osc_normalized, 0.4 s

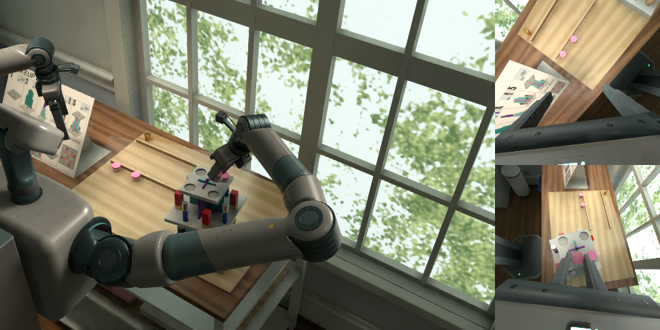R 508 -213 335, 15 48 -86, 96 -27 1, 30. L 495 362 279, 7 -8 -99, -70 -71 0, 128. Base. Camera -517 -853 1372, 68 36 -64, 50 -86 5

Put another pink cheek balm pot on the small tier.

[-0.045, -0.005, -0.152, 0.013, 0.004, 0.008, 0.63, 0.001, -0.002, 0.000, 0.000, 0.000, 0.000, -1.00, 0.000, 0.000, 0.000]
